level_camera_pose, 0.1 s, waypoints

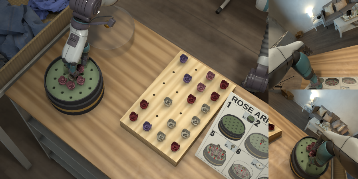R -230 1306 759, 0 100 -1, -53 -1 -85, 14, tips 21 35 153, 23 82 155, 9 55 79. L 387 1146 290, 0 100 0, 30 0 95, 119, tips 21 13 152, 30 -130 154, 6 -130 154. Camera 1441, -2 89 45, 100 3 0
R443826440500600499447499415014t500500500i500500500m500500500 L597787323500600500530500595119t500500500i500500500m500500500

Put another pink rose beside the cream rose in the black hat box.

R442827440500600499449499414011t499500500i500499500 L597787322
